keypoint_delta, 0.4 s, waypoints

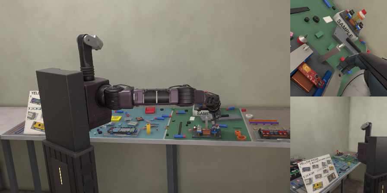R 355 601 1552, 14 99 -2, 21 -1 98, 68, tips 13 0 105, 20 80 105, 5 81 105, -9 36 47, -18 35 43. Base. Camera 669, -1 26 97, 100 5 0

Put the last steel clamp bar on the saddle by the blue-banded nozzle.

R500507500503499515497499486t502518500i499487500m500497500r500500500l500500500 B500500500
